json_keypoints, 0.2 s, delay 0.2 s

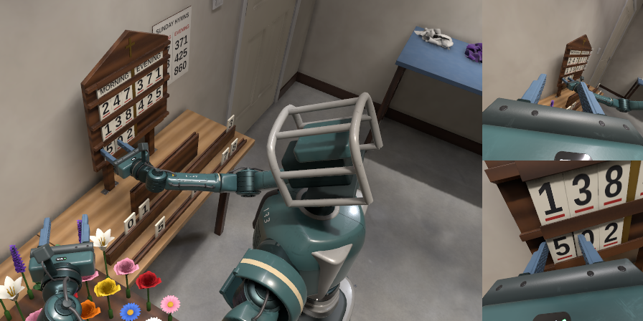R 729 -89 237, 98 -17 0, -17 -98 0, 58. L 461 334 479, 67 -74 -3, -74 -67 0, 62. Base. Camera -33 686 1212, 27 -68 -68, -87 -47 13
{"right": {"points": [610.7, -68.4, 237.2, 735.7, -50.7, 236.9, 722.2, -127.5, 236.9]}, "left": {"points": [381.2, 423.6, 482.0, 430.8, 306.9, 478.4, 491.8, 361.6, 478.7]}, "base": [0.0, 0.0, 0.000]}

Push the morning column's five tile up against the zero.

{"right": {"points": [603.9, -73.6, 236.7, 728.8, -55.7, 236.3, 715.4, -132.6, 236.3]}, "left": {"points": [381.2, 423.8, 481.9, 430.8, 307.1, 478.4, 491.7, 361.8, 478.6]}, "base": [0.1, -0.1, 0.000]}
